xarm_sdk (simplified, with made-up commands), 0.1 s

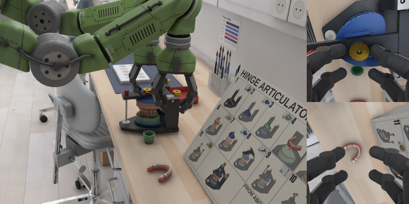R 441 -170 1032, 0 0 -100, 93 -36 0, 31, tips 18 -24 146, 18 23 147, -18 23 147, -18 -23 147. L 432 41 986, 0 1 -100, 99 -16 0, 30, tips 18 23 147, 18 -23 146, -18 -23 146, -18 23 146. Base. Camera 150 -924 1396, 27 87 -41, 96 -28 4
right.set_servo_cartesian([440.7, -169.8, 1032.0, -179.7, 0.1, 68.8])
right.set_gripper_position(206)
right.move_thumb(18.4, -23.6, 146.4)
right.move_index(18.4, 22.9, 146.8)
right.move_middle(-18.4, 22.9, 146.8)
right.move_ring(-18.4, -22.9, 146.8)
left.set_servo_cartesian([432.5, 41.1, 986.4, -179.9, -0.4, 80.5])
left.set_gripper_position(206)
left.move_thumb(18.1, 23.1, 146.9)
left.move_index(18.4, -23.4, 146.5)
left.move_middle(-18.4, -23.1, 146.3)
left.move_ring(-18.4, 23.1, 146.3)
base.move(0.0, 0.0, 0.0)

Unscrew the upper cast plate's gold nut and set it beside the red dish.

right.set_servo_cartesian([440.9, -169.7, 1032.1, -179.8, 0.1, 68.8])
right.move_thumb(18.4, -23.8, 146.4)
right.move_index(18.4, 23.1, 146.7)
right.move_middle(-18.4, 23.1, 146.7)
right.move_ring(-18.4, -23.1, 146.7)
left.set_servo_cartesian([424.4, 44.4, 987.0, -179.9, -0.3, 50.7])
left.set_gripper_position(203)
left.move_thumb(18.1, 23.7, 146.9)
left.move_index(18.4, -23.7, 146.5)
left.move_middle(-18.4, -22.7, 146.4)
left.move_ring(-18.4, 22.7, 146.4)
base.move(0.1, 0.0, 0.0)
